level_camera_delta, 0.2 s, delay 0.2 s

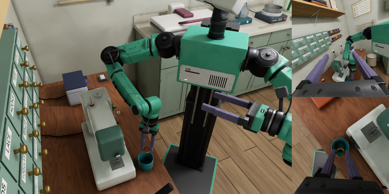R 2 818 615, -9 96 -26, -95 0 32, 31. L 189 399 466, -80 7 59, 59 17 79, 80. Camera 928, 0 64 77, 100 0 0

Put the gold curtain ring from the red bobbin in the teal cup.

R499505499500500500494 L500500500500500500500
